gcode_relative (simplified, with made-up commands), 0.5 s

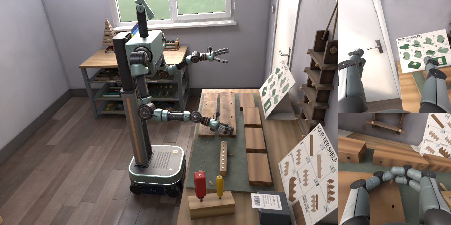R 641 -391 858, 95 -19 -25, -11 -95 30, 0, tips 0 -9 130, 12 2 129, -12 8 131. L 588 269 1088, 100 -3 1, -2 -97 -24, 126, tips 0 75 145, 12 -74 147, -12 -74 147. Base. Camera 606 -1720 1784, -22 83 -51, 98 19 -10

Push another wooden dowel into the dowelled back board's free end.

T1 G91 G1 X0.0 Y0.0 Z0.0 A0.0 B0.0 C0.0 S12.0
T1 M100 (thumb) 0.0 -6.3 0.3
T1 M100 (index) 0.0 10.4 2.2
T1 M100 (middle) 0.0 6.0 0.3
